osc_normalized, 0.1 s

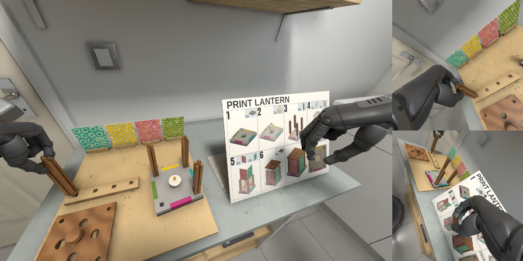R 356 -318 207, 0 0 -100, 71 71 0, 14, tips 15 32 125, 24 61 126, 6 61 125, -10 40 66, -22 39 60. L 461 270 152, 0 0 -100, -99 -11 0, 3, tips 15 -35 124, 16 -61 125, 7 -44 68, -10 -40 60, -21 -39 54. Base. Head -10 21. Camera 214 -17 397, 80 -17 -58, -18 -98 4

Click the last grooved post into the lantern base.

[0.000, 0.000, 0.000, 0.000, 0.000, 0.000, 0.72, 0.000, 0.000, 0.000, 0.000, 0.000, 0.000, 0.000, 0.000, 0.000, 0.000, 0.000, 0.000, 0.000, 0.000, 0.000, 0.001, 0.002, 0.005, 0.000, 0.000, 0.000, 1.00, 0.000, 0.000, 0.000, 0.000, 0.000, 0.000, 0.000, 0.000, 0.000, 0.000, 0.000, 0.000, 0.000, 0.000, 0.000, 0.000, 0.000, 0.000, 0.000, 0.000]
